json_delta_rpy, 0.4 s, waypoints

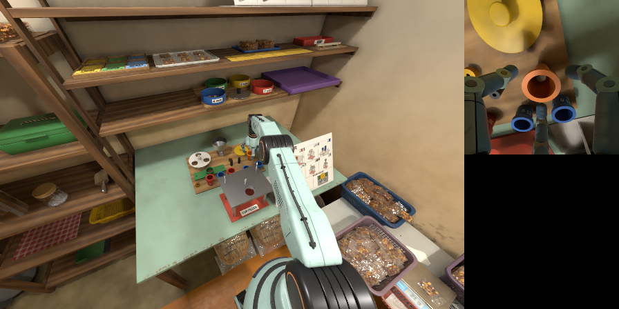R 669 -242 870, 4 0 -100, -76 -65 -2, 72, tips 0 -44 147, 38 22 147, -38 22 147. Base. Head -24 44. Camera 43 176 1576, 65 -30 -70, -41 -91 0

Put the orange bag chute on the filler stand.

{"arm": {"position": {"x": 0.0, "y": 0.0, "z": -0.1}, "grip": 0.41, "thumb": {"thumb_x": 0.0, "thumb_y": 8.4, "thumb_z": 0.1}, "index": {"index_x": -6.4, "index_y": -3.8, "index_z": 0.0}, "middle": {"middle_x": 6.3, "middle_y": -3.8, "middle_z": 0.0}}, "head": {"pan": 0.1, "tilt": 0.0}}
